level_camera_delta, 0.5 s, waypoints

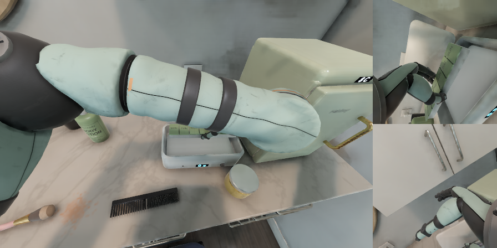R 51 -47 236, -87 27 42, 45 6 89, 81, tips 13 -10 103, 18 89 104, 3 90 105. L 64 268 235, -43 90 8, 3 10 -99, 32, tips 13 -16 104, 18 -61 105, 3 -62 105. Camera 387, 4 73 69, 100 -6 0

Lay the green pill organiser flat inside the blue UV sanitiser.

R500500500500500500500 L501545500501497501485t501491498i499507499m501505499
